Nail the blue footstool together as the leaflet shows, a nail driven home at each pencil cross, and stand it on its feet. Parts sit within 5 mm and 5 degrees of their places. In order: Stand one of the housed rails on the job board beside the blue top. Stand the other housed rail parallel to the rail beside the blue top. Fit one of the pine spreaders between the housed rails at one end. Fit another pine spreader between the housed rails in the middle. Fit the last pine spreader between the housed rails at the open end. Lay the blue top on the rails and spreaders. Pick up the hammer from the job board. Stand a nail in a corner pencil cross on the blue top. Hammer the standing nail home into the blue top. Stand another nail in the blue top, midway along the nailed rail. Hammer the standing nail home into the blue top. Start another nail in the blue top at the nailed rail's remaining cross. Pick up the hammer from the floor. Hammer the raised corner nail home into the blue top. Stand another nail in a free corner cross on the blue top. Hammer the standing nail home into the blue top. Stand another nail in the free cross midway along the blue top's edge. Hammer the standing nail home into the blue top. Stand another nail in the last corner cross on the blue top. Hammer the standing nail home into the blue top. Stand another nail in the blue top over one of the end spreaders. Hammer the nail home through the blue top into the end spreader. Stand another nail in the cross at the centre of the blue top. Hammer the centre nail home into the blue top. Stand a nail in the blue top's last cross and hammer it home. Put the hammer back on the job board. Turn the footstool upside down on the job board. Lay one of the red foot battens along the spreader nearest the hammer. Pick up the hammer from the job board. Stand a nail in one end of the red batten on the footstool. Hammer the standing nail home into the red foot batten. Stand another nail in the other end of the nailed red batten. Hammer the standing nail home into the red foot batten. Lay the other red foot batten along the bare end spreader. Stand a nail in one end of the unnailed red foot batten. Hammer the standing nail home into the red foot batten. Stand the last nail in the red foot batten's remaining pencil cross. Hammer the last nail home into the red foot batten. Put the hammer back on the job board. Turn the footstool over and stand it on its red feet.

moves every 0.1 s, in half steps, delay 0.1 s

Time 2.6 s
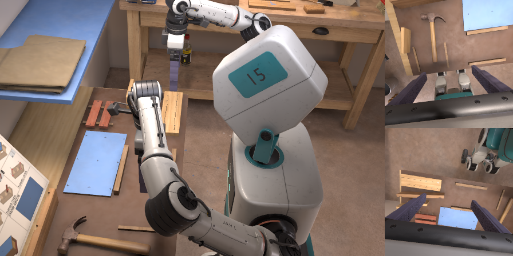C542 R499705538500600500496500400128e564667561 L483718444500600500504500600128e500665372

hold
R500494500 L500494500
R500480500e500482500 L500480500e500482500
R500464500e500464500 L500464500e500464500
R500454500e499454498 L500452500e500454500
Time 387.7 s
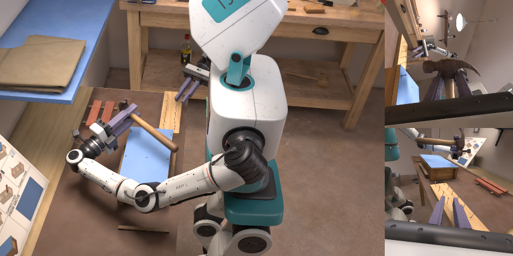C542 R504770591449535421416500555023e579684629 L466727531566468568480405474031e485744443

L514630519457500503500
L517726532424500505500e502502499
L502546506485500500500e501500496
L489358478547500496500e499498498
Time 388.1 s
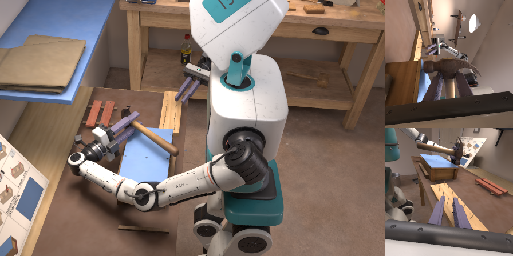C542 R505769590449535421416500555023e579684629 L469746534566486574483402496030e485744443

L482334476556500493500
L499442490516502499500
L514630519455500504500
L519726532424500505500
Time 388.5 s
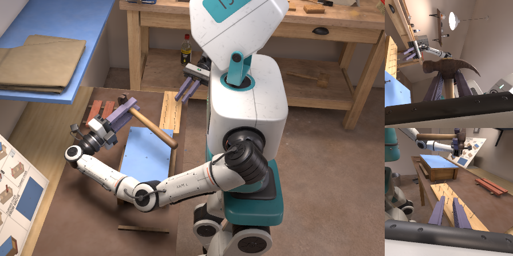C542 R504770590449535421416500555023e579684629 L468738533566478572481403488030e485744443

L501546504485500500500e501500496
L489358478547500496500e497496497
L482334476556500493500
L499442490516500499500
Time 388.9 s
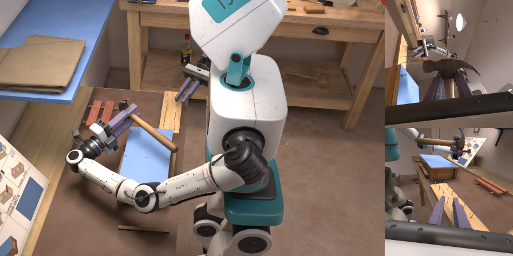C542 R504770591449535421416500555023e579684629 L466727531566467568480405474031e485744443

L514630519455500504500
L519726534424500505500e500500500
L504544505485500500500e499500498
L488358476547500498500
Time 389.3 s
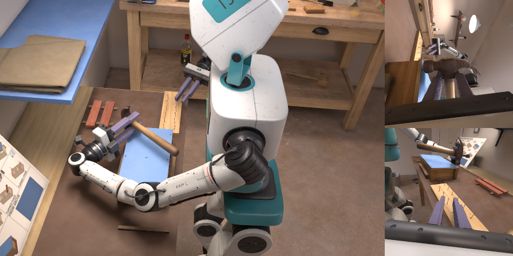C542 R505769590449535421416500555023e578684629 L469746534566486574483402497030e485744442

L482334476558502492500e497498509
L499440490516502499500e494492500
L514630519455500504500e501502489
L517724532425500507500e503500501
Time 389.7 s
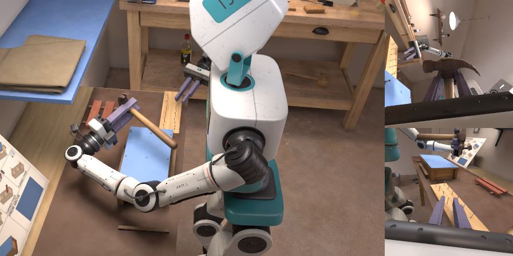C542 R504769590449535421416500555023e579684629 L468738533566478572481403488030e485744443

L502546506485500500500e502502499
L489366478542500499500e498496492
L488380481526502515500e484480476
L505496494468500539500e472462458
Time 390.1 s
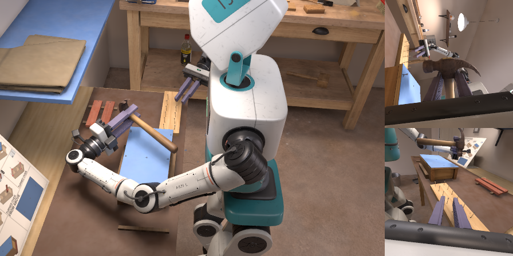C542 R504770591449535421416500555023e579684629 L467731532567479571487402483030e483742441

L506546498461498529500
hold
L498500501
L500496500
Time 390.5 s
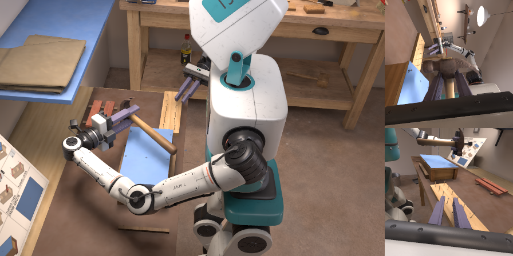C542 R504770590449535421416500555023e579684629 L467737532568500573499400501030e481739437

L502496499501500502500
Le493490490
Le487480485
Le487478485
